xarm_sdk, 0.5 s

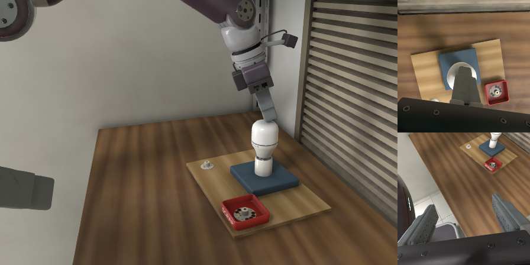R 277 -9 267, 24 74 -63, 97 -20 13, 94. L 609 409 175, 34 0 -94, 0 -100 0, 0. Camera 482 -258 434, -4 91 -41, 100 2 -4
right.set_servo_cartesian([277.1, -9.3, 267.1, 168.3, -49.9, 87.4])
right.set_gripper_position(850)
left.set_servo_cartesian([608.6, 408.8, 175.0, -179.9, -19.8, -0.1])
left.set_gripper_position(0)

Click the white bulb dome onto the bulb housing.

right.set_servo_cartesian([277.0, -9.3, 267.1, 168.2, -50.0, 87.5])
left.set_servo_cartesian([609.1, 408.7, 169.1, -179.8, -19.9, -0.1])
left.set_gripper_position(4)
